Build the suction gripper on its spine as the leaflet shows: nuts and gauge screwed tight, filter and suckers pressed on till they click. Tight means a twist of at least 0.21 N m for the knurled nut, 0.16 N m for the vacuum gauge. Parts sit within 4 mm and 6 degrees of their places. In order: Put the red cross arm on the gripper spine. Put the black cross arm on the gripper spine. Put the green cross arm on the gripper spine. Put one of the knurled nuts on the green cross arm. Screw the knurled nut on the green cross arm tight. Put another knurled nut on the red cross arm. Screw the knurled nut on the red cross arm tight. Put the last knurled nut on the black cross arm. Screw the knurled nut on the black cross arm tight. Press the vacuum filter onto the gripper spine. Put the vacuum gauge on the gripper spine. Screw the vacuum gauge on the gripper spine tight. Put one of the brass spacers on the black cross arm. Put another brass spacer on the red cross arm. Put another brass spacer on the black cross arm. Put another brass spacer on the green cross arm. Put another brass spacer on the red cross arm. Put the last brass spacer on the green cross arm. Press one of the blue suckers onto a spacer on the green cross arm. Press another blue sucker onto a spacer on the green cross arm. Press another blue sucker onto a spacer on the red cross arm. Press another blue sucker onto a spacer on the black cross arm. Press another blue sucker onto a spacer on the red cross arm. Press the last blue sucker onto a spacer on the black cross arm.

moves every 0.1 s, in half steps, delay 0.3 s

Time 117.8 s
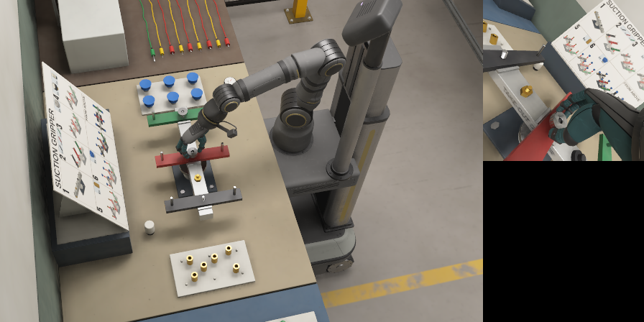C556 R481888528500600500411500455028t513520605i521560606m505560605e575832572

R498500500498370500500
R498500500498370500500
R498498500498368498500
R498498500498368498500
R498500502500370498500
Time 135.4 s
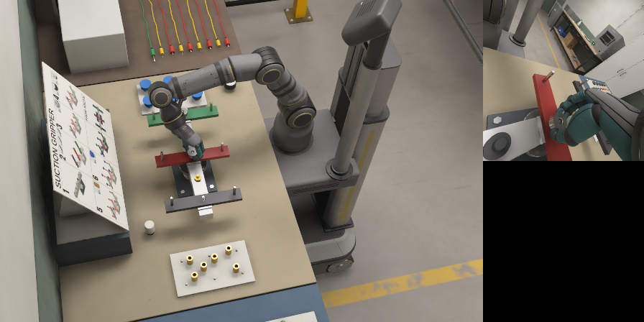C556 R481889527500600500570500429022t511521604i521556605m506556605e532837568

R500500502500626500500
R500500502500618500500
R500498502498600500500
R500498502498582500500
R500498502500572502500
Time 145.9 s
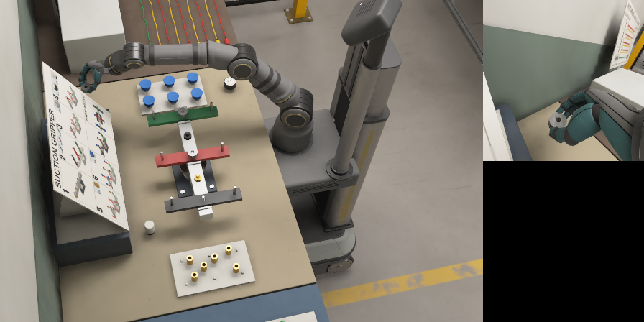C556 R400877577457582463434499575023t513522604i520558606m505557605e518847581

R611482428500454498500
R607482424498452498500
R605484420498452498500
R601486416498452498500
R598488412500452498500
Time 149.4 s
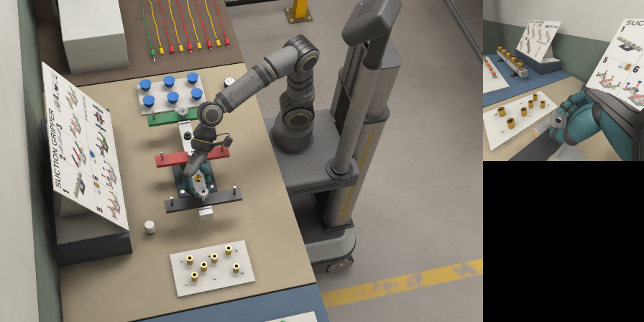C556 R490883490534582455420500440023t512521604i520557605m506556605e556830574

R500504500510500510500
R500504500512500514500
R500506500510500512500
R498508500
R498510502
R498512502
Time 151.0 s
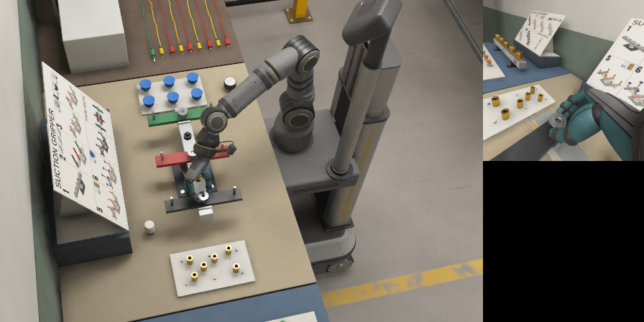C556 R490888490527588461420498440023t512521604i520557605m506556605e556830573

R498500500500470510500t500499500i500501500m500501500
R498500498498452514500t500498500i500502500m500502500
R498500498498440516500t500498500i500502500m500502500
R500498498498432518500t500495500i500505500m500507500
R498498498496430518500m500505500
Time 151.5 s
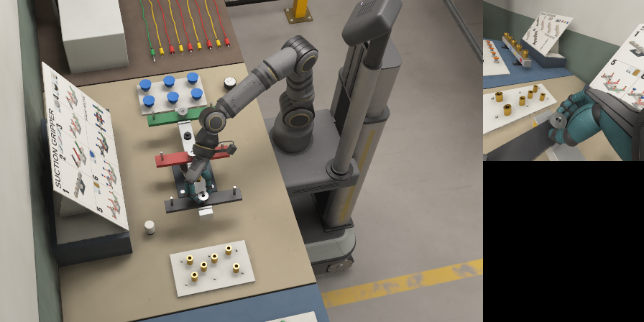C556 R490888490527590466427496432027t513519605i521559605m505557605e555831573

R498498498496428518500t500497500i499503500
R498498498496428518500t500499500e428522501
R500498498498428518500
R500498500496430518500
R502498500496430518500
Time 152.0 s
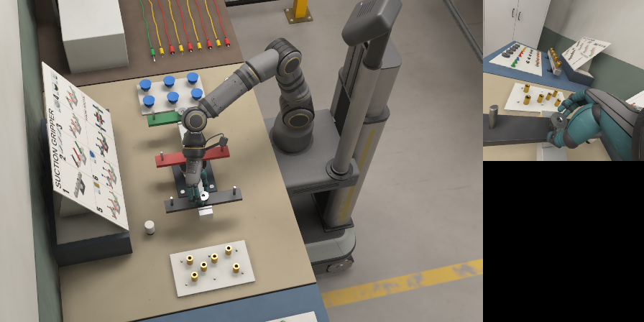C556 R490888490529593479470487405037t513515605i520564605m505563605e543833572

R502498498496430518500t500501500
R502498498498430518500
R500498498498430518500
R502498500498430518500
R502498500498428518500
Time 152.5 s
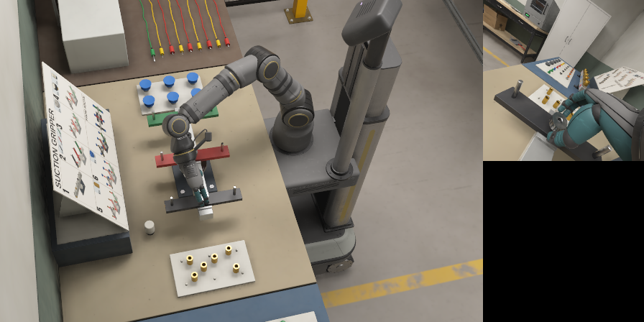C556 R490888489523597491524485404037t513515605i520564605m505564605e529839571

R502498500498428518500
R502498500498430518500
R502500500498432518500
R502500500498434518500t500503500i500498500m500497500
R502500500498446514500t500505500i500495500m500495500
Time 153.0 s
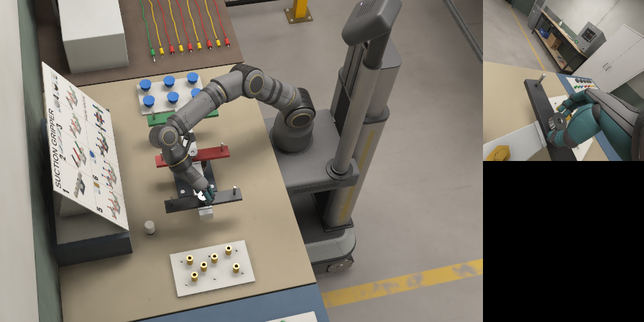C556 R490888489512599499572491431036t513515605i520564605m505564605e518848563

R502498500498460510500t500505500m500495500
R502498502500478506500t500505500i500495500m500495500
Rt500504500i500496500m500495500
Rt500499500i500498500m500497500
Rt500505499m500499499
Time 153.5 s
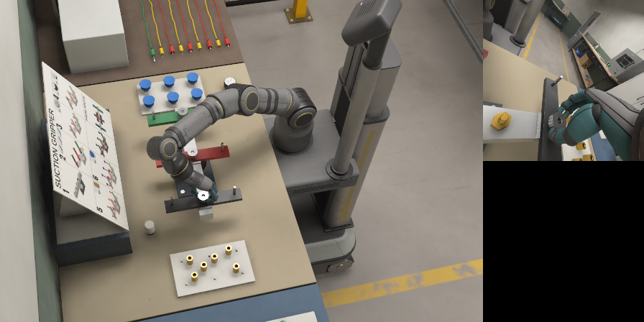C556 R490888489501600500594499466027t513520605i520560605m505559605e515857552

Rt501510497i500497499m500497498
R498500502500506500500t501514497i500495499m500495498
R500498502498542500500
R500498502498584500500i499494499m500494498
R500498502500616500500t501512497
R500498502500628500500
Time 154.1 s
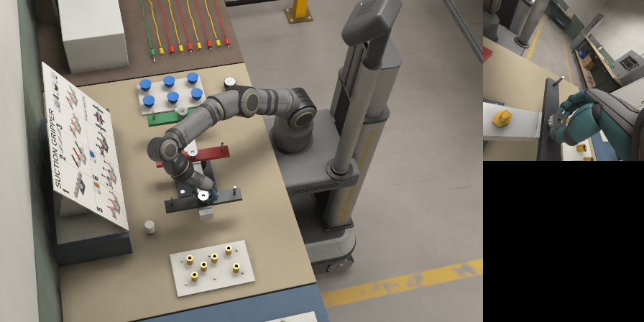C556 R490888489500600500594500466024t513521604i520558605m505557605e515857551

R500498502500630500500t502513497
R500500502500632500500
R500500502500632500500
R500500502498630500500
R500500502498626500500
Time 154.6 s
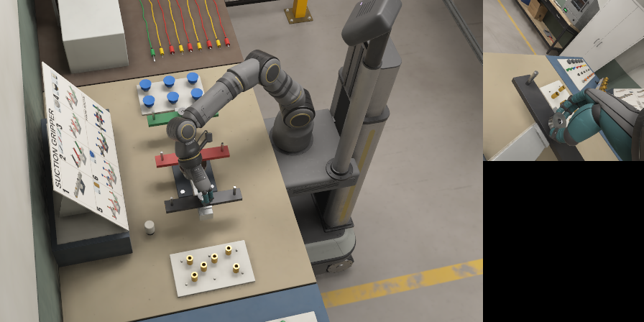C556 R490888489500600501528501404023t511521604i520557605m506557605e534836569

R500500502498622502500t504513497
R500500502500618500500
R500500500500616500500
R500500500500618502500
R500500498500622502500
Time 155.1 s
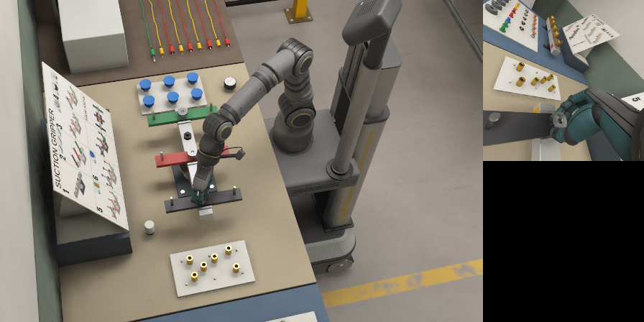C556 R490888489501600500446501416023t512522604i520558605m506557605e551831571

R498498498502628504500
R498498498502630502500
R498500498502632504500
R498500500502632502500
R498500500502610502500
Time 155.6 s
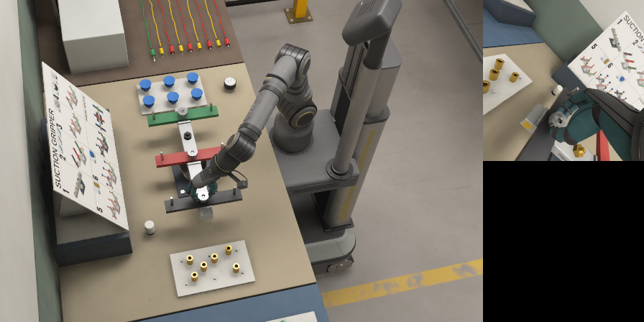C556 R490888489502600500401502489023t513522604i520558606m506557605e550832567

R498500500502572502500
R498500502502530502500t502506498i500497499m500497499
R498500502500500502500t501500500i500501500m500499500
R498500502500464500500t500499500m500501500
R498498502500426500500t500499500i500502500m500502500
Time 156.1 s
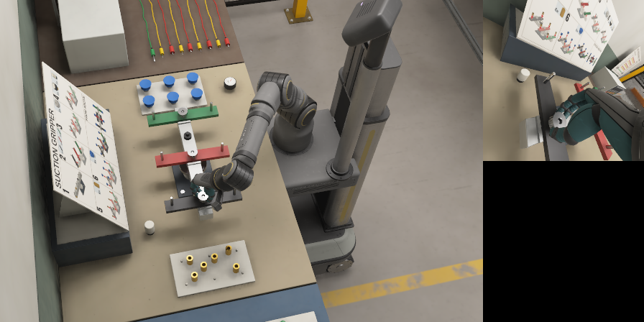C556 R490888489501600500422501562023t512521605i520558605m506557605e538841550

R498498502500394500500t500499500i500502500m500503500
R500498502498378500500t500498500i500503500m500503500
R500498502498372500500t500495500i500504500m500504500
R500498502498372500500
R500498502498374500500t500498500m500502500
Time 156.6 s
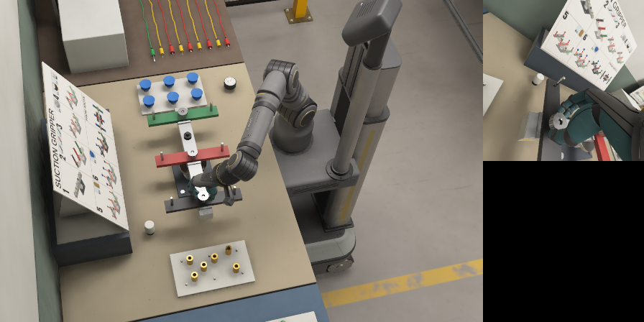C556 R490888489500600500403500523029t513518605i520560605m506559605e542836557

R498498502498378500500
R496496500496382500500m500501500
R494494500496384500500
R494494500496382500500
R496496498496378500500
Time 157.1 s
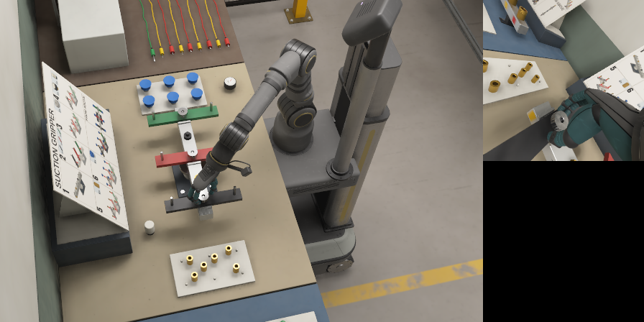C556 R491889490501600501424502436036t512515605i520563605m506563605e554831571

R498498498496374500500
R500498498496372498500
R500496500498370498500
R498498502498370498500
R498498502498370498500t500504500i500496500m500497500
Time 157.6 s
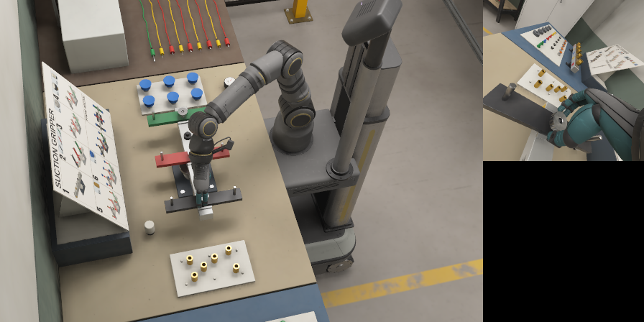C556 R490888489499600501502501400036t512515605i520564605m506564605e544833570

R498500502500370498500t500506500i500495500m500495500
R498502502500382498500i500495500m500495500
R500504502502418498500t500505500i500495500m500495500
Rt500502500i500494500m500495500
Ri500499500m500499500
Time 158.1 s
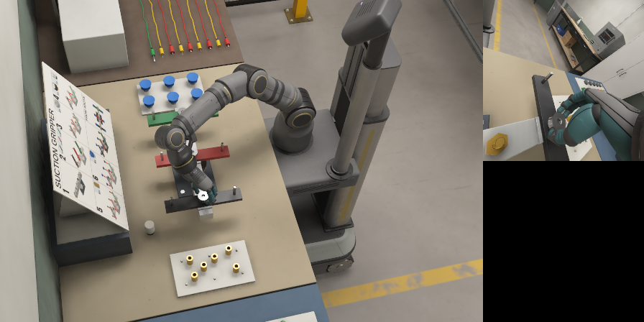C556 R490887489499600499587500451027t513519605i520559605m506559605e518851557

Rt500507498i499498499m500498499
Rt501512497i499496498m500496498
R498498502500510500500t501513496i499494498m500495498
R500498502500546500500t500508498i500496499m500497499
R500498502500586500500
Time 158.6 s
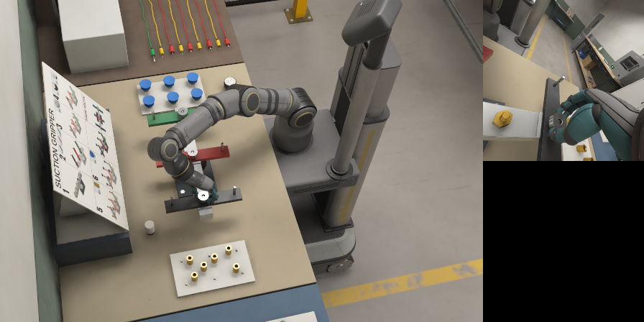C556 R490888489500600500595500468025t513520605i520557605m506558605e516857552

R500498502500616500500
R500498502500628500500t501510498m499496498
R500498502498630500500i499496499m499495498
R500498502498630500500t502512497
R498498502500630500500i499496499
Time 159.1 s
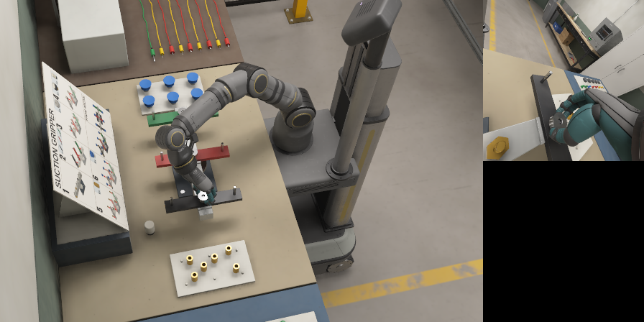C556 R490888489500600501560501420024t512521604i521557605m506558605e525842565

R498498502500628500500
R498498502500626502500i499495499
R498498502500620502500
R500500500500616502500
R500500500500614500500
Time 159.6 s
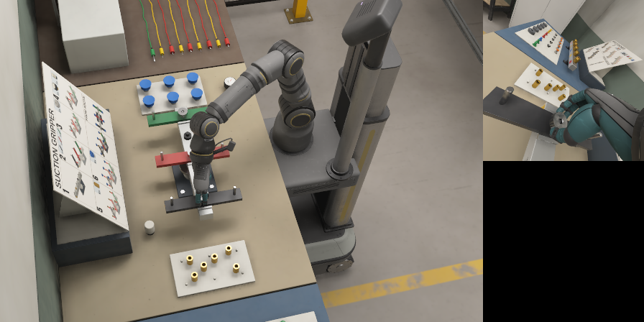C556 R490888489501600501477501403023t512522604i520557605m505558605e545832571

R498498500500616502500
R498498500500622502500
R496498500502628504500
R496498500502630504500
R496498500502632502500
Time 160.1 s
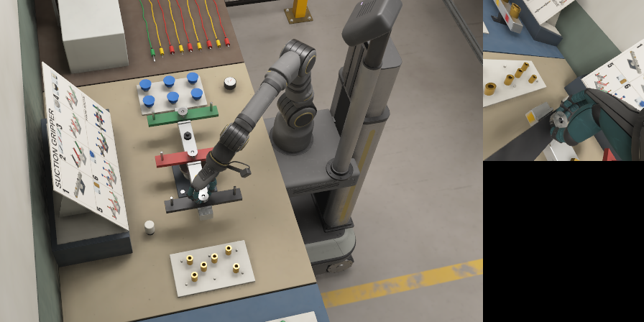C556 R491888489502600500411502455023t512522604i521558605m505558605e554831570

R496498502502630502500
R498500502504606502500
R498500502504568502500t502511498
R498498504502526500500t501505499i499498499m500498499
R498498504500496500500t501500500i500501500m500501500
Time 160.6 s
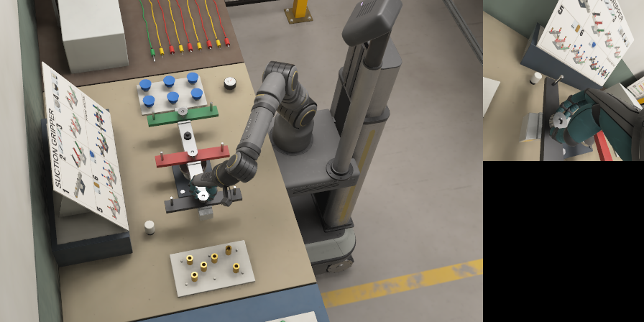C556 R490888489501600499412501547023t512521604i520557605m505558605e541837556

R498498504500460500500t500499500
R500498502500422500500t500499500i500502500m500502500
R500498502500392500500t500499500i500503500m500503500
R500500504500376500500t500498500i500504500m500504500
R500500502500372500500t500497499
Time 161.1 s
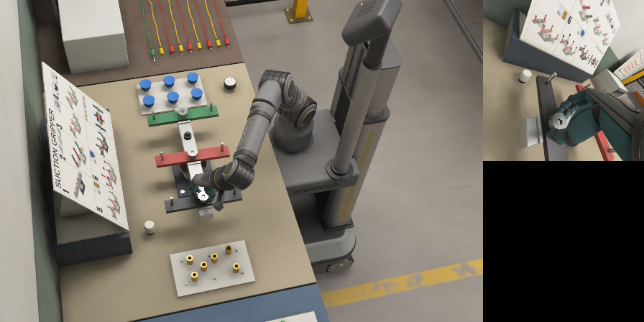C556 R490888489500600499415500553027t512519604i520558605m505559605e539840551

R500500502500370500500t500497500i500503500
R500498502498374500500
R498496502498378500500
R496496502496382502500m500501500
R494496500496382502500
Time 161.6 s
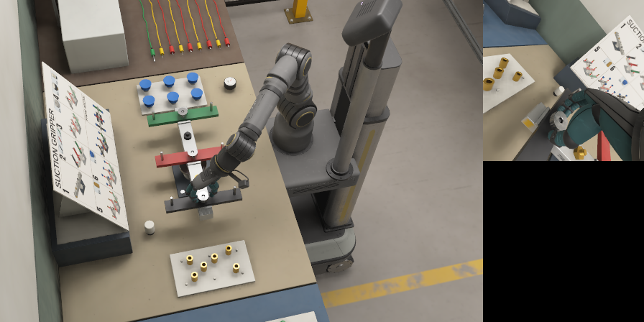C556 R491889489501600501406502465034t512516604i520563605m505563605e551832568

R496496500496380500500
R496496498496378500500
R498498498496374498500e398526494
R498498498496370498500
R498496500498370498500
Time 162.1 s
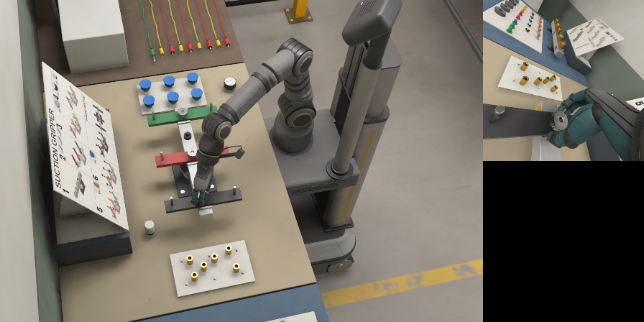C556 R490888490500600502467501406036t512515604i520563605m505564605e551831571

R498498502498370498500
R498500502498370498500t500504500i500496500m501497500
R498500502498370498500t500505500i500495500m501496500
R498502502500384498500t500505500
R500502502500422498500t500504500i500495500m500496500
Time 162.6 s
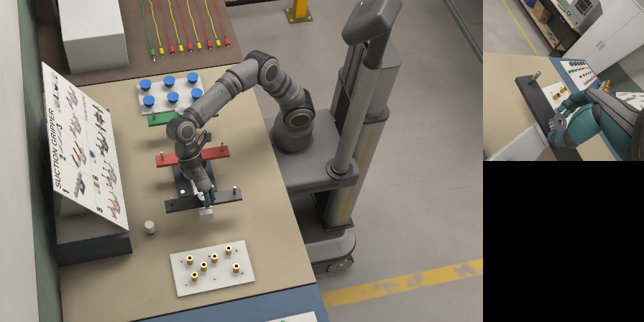C556 R490888489500600500565500424035t512516604i520563605m505563605e523843565

R500504502t500499500i500495500m500496500
Ri499500500m500496501
Rt500503499i499499499m500501500
Rt501508499i499497499m500499499
R498498502500512500500t501510498i500496499m499497498
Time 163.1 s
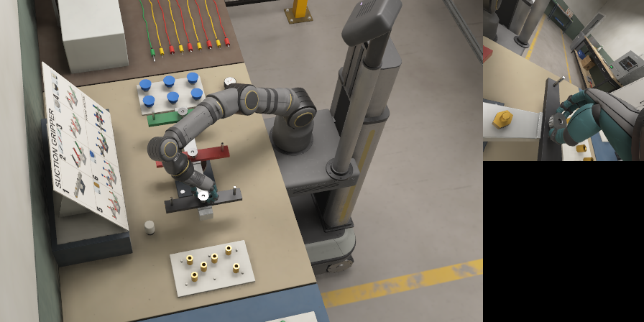C556 R490888489501600500595499468026t512519605i521557605m506558605e515856553

R500498500500550502500
R500498500500592502500i499496499
R500498502500620500500i499495499
R500498502500628500500
R500498502500630500500
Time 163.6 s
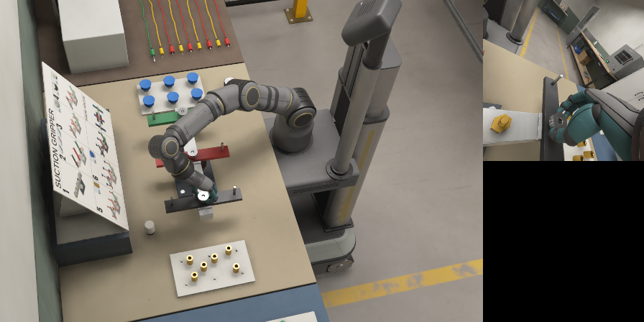C556 R490888489500600500584500447024t513521604i520557605m505557604e517850559

R498498502500630500500t501510498i499495499m501497499
R498498502498630500500t501511498m501496499
R498500502500628500500t502512497i499494499
R498498502500624502500
R498500502500620502500
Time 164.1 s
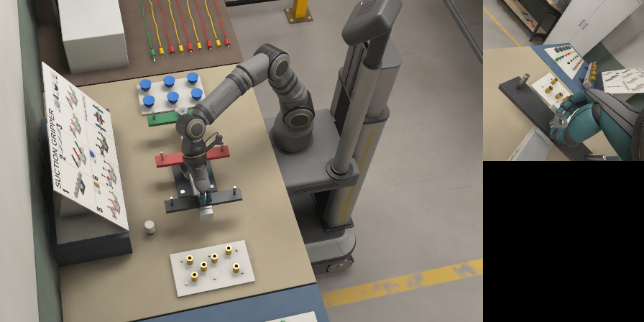C556 R490888489500600501514501401024t512521604i520557605m505557604e535836570

R500500502500616502500
R500500502500614500500
R498500502500616500500t501509498i498492498
R498500502502622502500
R498498502502628504500
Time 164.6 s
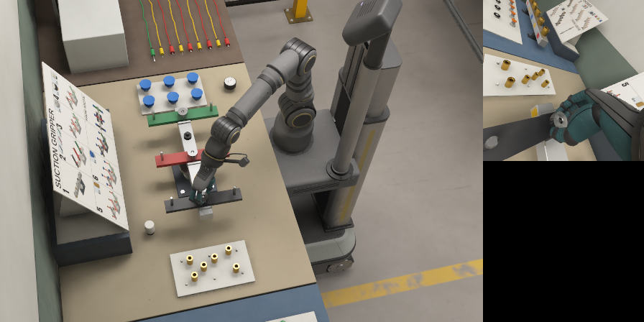C556 R490888489501600500430501429023t512522604i521558606m506558605e554831571

R496498502502632504500
R496498502502632502500
R498500502502630502500
R498500502502602502500
R500500502502562502500i499494498m500497499
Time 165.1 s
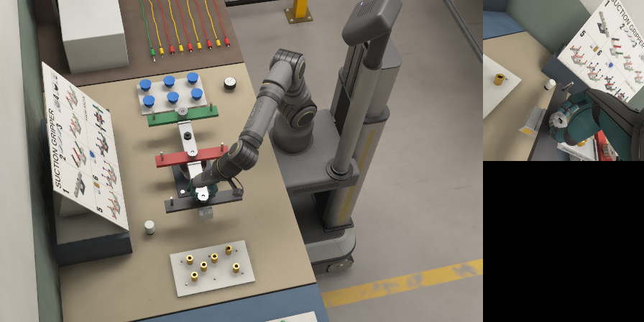C556 R490888489501600499401501513024t513521604i520557605m506558605e547833564

R500500504502520500500t500505499i500497499m500499500
R500498504502492500500t501500500i500501500m500501500
R500498502500456500500t500499500i500501500
R500498502500418500500t500499500i500502500m500502500
R500498502500388498500t500498500i500502500m500503500
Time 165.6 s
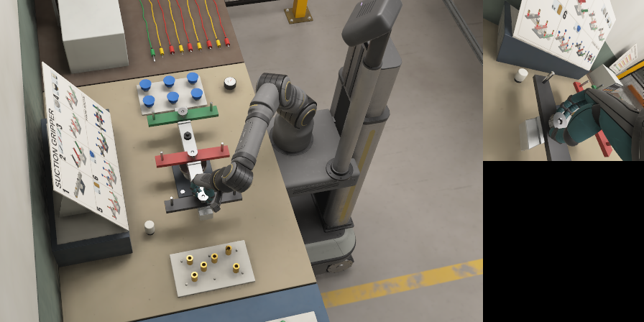C556 R490888489500600500422500563024t513520604i521557605m506557605e537841550

R500500502500376498500t500496500i500504500m500504500
R500500502498372500500t500496500i500505500
R500500502498370500500m500503500
R500498502498374500500t500499500
R496496502498378500500
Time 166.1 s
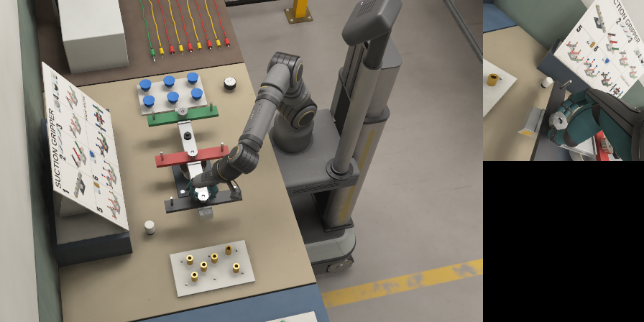C556 R490889489501600501400501501032t513517605i520561605m506561605e545834562

R494496500496382502500
R494494500494382502500
R496496500496382500500
R496496498496378500500
R496498498496374498500
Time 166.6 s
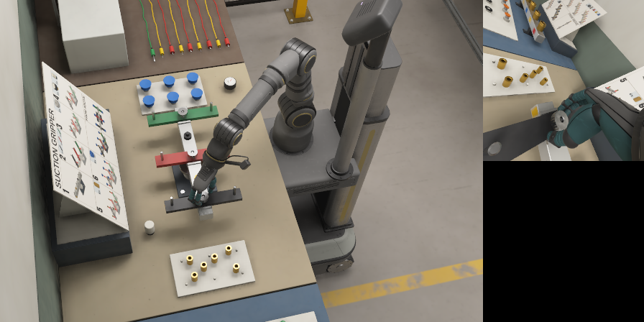C556 R491889490501600502438502421036t513515605i520564605m506564605e554831571

R498498498496370498500e380544488
R498498500498370498500
R498498502498370498500
R498498502498370498500t500505500i500496500m500496500
R498500502498372498500t500506500i500495500
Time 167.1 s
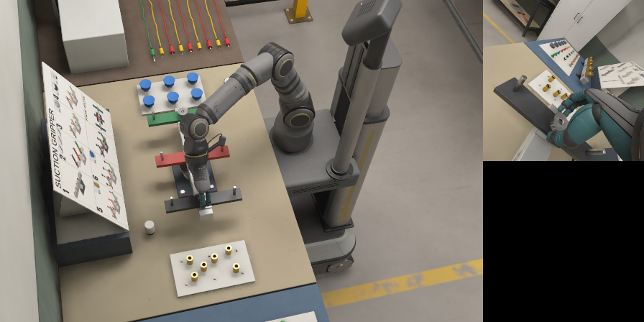C556 R490888489500600501525501403036t513515605i520564605m506564605e538835570

R498502502500388498500m500496500
R498504502500428498500t500505500i500495500m500496500
Rt499499500i500495500m500496500
R500500502500490500500i499495500m500498500
Rt500504499i499499500m500499500
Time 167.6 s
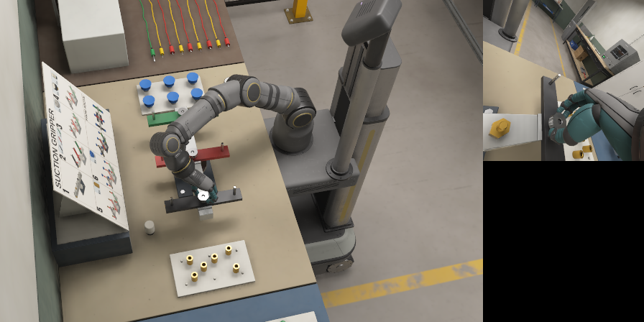C556 R490888489500600500592500460027t513520605i520559605m506560605e516853557

Rt501511498i499498499m499498499
R498498502500516500500t501515496i499496498m499496498
R500498502500554500500t501513497i499495498
R500498502500594500500t500512497i499494499m500495499
R502498502500620500500
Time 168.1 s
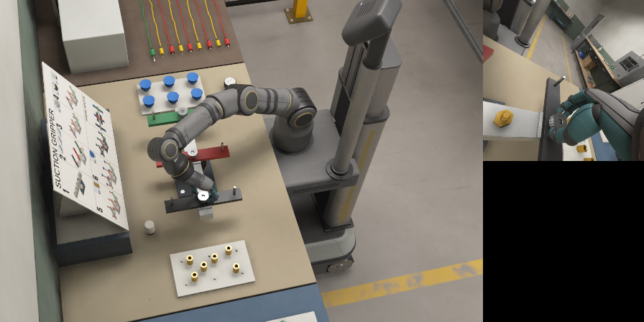C556 R490888489500600500594500466024t513521604i520557605m505558605e515857553

R500498500500628500500
R500498500500630500500
R498500500500630500500
R498500502500630500500
R498500502500628500500
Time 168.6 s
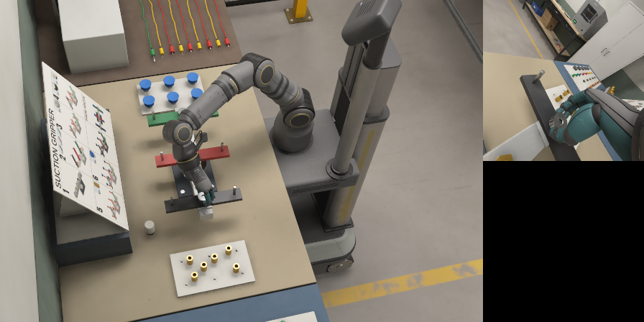C556 R490888489500600500549500413023t512521604i520557605m505558605e525842567

R498500502500624502500
R498500502500620502500
R498500502500616502500
R498500502500614500500
R498500502500618500500t502511497m500493497
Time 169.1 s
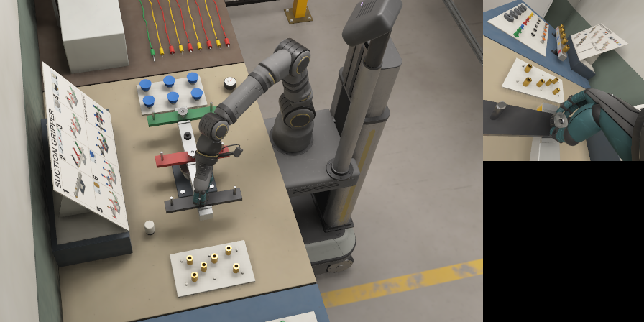C556 R491889489501600501457501410023t512522604i520557605m505558605e549831571

R496500502502624502500
R496498502502628504500
R496498502502630504500
R496498502502632502500
R498500504502630502500
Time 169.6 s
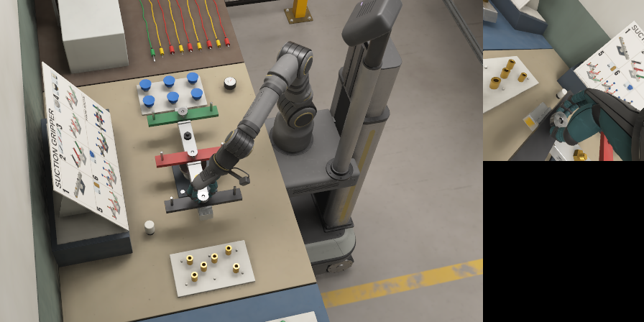C556 R491889489502600500403502476023t513522604i520558606m506559605e552831569

R498500504502598502500
R500500504502558502500t500510498m499496499
R500498504502518500500t500504499i500498499m500498499
R500498504500490500500t500499500i500501500m500501500
R500498504500452500500i500502500
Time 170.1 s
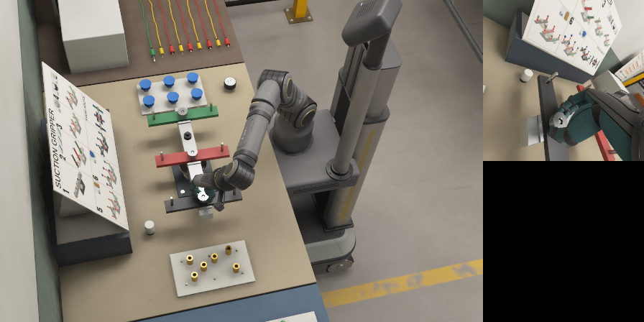C556 R490889489500600500419500559023t514521604i520557605m506558604e538840552

R498500502498414500500t500499500i500502500m500502500
R500500502500386498500t499499500i500503500m500503500
R500500502500372498500t499497500i500504500m500505500
R500498502500370500500t500496500m500502500
R500498502498370500500t500497500i500503500m500501500
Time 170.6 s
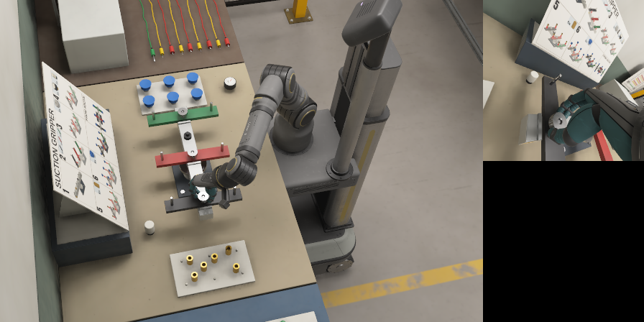C556 R490889489500600500407500536028t514519604i520559605m506559604e540838555

R500498502498374500500
R498498502496378502500t499500500m500501501
R496496502496380502500t499500500
R494496500496382502500
R494496500496380500500
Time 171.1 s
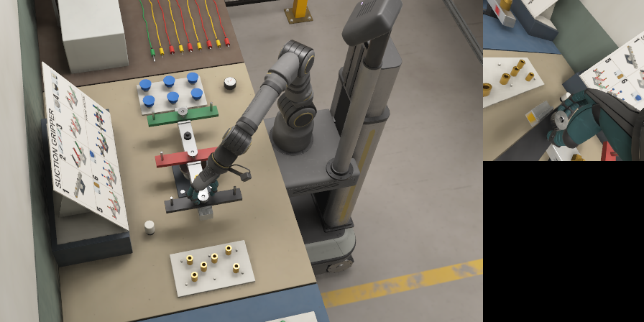C556 R491889490502600502416502446035t514515604i520564605m506562605e553831570

R494496498496376500500
R496496498496372500500e394530498
R498498500496370500500
R498498502496370498500
R498498502496370498500
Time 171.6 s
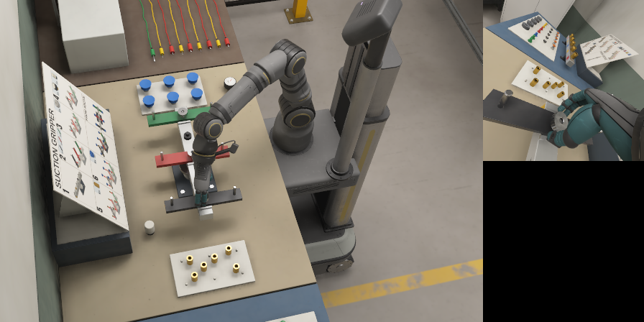C556 R491889489500600502499502400036t513515604i520564605m506563605e542833571

R496500500498372498500t500505500i500495500m500495500
R496500502498372500500
R498502502500392500500t500505500i500495500m500494500
R500502502500430500500t500504500i500495500m500494500
R500502502t500504500i500495500m500499500
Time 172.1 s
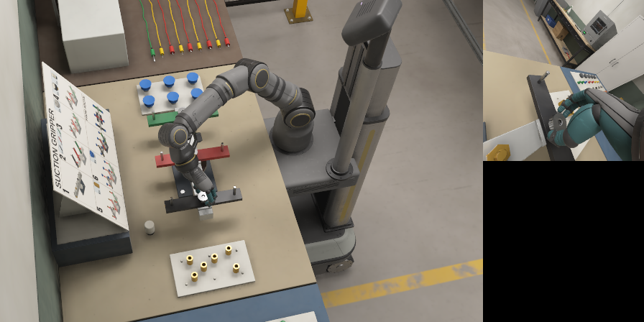C556 R490888489500600500575500434031t513517604i520561605m506561606e522845565

Rt500499500
Rt500505499i499498499m500497499
Rt500509498i499497499m500493498
R498500500500520500500t501513496i499495498m500492497
R500498500500560500500t500508498i500496499m500494498
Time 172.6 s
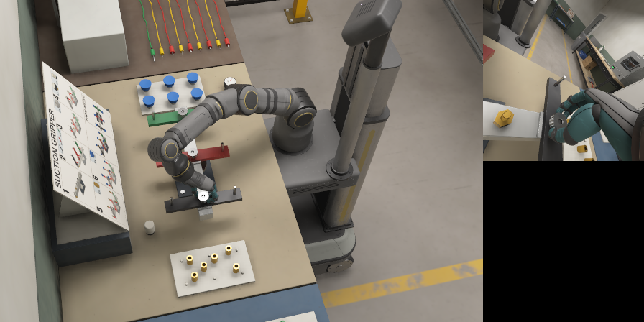C556 R490889489500600500595500468026t513520605i520557606m505558606e515857553

R500498502500598500500
R500498502498622500500t500509498i499496499
R498498502498630500500t501510498
R498498502498632500500t501512497i499496499m499494498
R498500502500630500500i499495499m499493498
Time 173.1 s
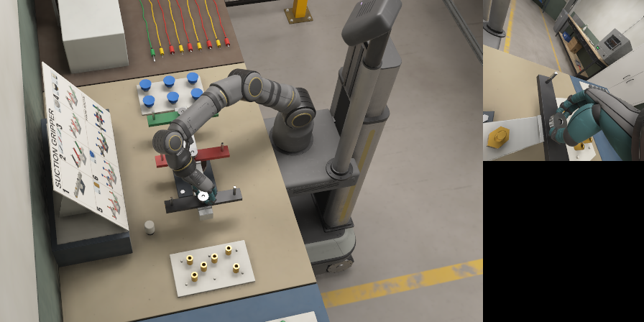C556 R490889489500600501571501429024t512521604i520556605m506557605e521846564

R498500502500630500500
R498500504500628500500t502512497
R498498504500624500500
R498498504500620502500
R500500502500616502500
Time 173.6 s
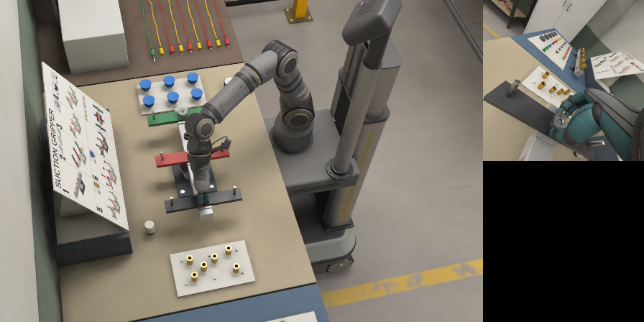C556 R490889489500600501491501400023t512521604i520556605m505557605e541833571

R500500502500614502500
R498500502500618502500
R498500502502624502500t500510498i499493498
R498498502502628502500
R498498502502630502500
